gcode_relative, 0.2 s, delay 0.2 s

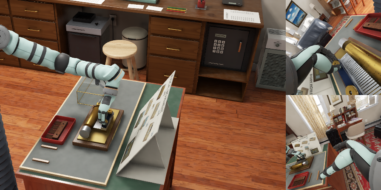R 411 -136 1079, -5 91 -41, 99 0 -10, 81, tips 13 -10 103, 18 89 104, 3 90 105. L 517 397 899, 0 0 -100, -35 94 0, 15, tips 16 -25 104, 18 -52 105, 3 -53 105. Base. Camera 1328 -485 1894, -46 67 -58, 81 59 4

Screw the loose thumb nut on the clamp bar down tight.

T1 G91 G1 X0.5 Y-0.2 Z-0.2
T2 G91 G1 X0.5 Y0.0 Z0.3 A-0.2 B-0.1 C-2.7 S0.4
M100 (base) -0.1 0.0 0.0
